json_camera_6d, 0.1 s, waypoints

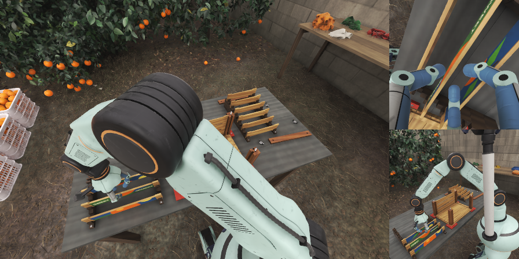R -299 239 603, 2 67 74, -32 -70 64, 30, tips 0 -23 147, 20 12 146, -20 12 146. Base. Head -18 52. Camera 721, 0 -62 -79
{"arm": {"position": [-0.299, 0.239, 0.603], "rotation": [-0.948, 0.251, -0.195, -0.317, -0.701, 0.639], "gripper": 0.030, "thumb": [0.000, -0.023, 0.147], "index": [0.020, 0.012, 0.146], "middle": [-0.020, 0.012, 0.146]}, "base": [0.000, 0.000, 0.000], "head": [-0.322, 0.905]}

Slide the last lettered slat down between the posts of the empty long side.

{"arm": {"position": [-0.300, 0.250, 0.617], "rotation": [-0.948, 0.251, -0.195, -0.317, -0.701, 0.639], "gripper": 0.022, "thumb": [0.000, -0.018, 0.146], "index": [0.016, 0.010, 0.146], "middle": [-0.017, 0.010, 0.146]}, "base": [0.000, -0.001, 0.000], "head": [-0.307, 0.903]}
